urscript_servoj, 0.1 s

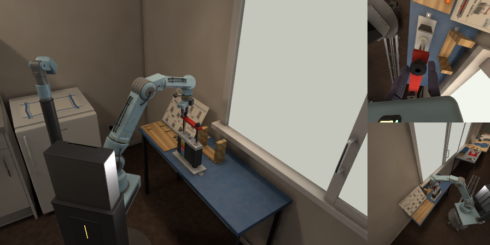R joints 35 28 3 78 -28 88 50, 521 -295 334, 0 0 -100, 96 -29 0, 40. Torso joints 450. Base. Camera -909 -572 1108, 85 17 -50, 22 -98 3
servoj([0.6062, 0.4927, 0.0601, 1.3646, -0.4807, 1.5320, 0.8713])
rq_move(115)
set_torso([0.450])
set_base([0.000, 0.000, 0.0000])

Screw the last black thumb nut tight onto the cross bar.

servoj([0.6530, 0.4855, 0.1550, 1.3816, -0.5259, 1.5327, 0.4353])
set_base([0.000, 0.000, 0.0001])
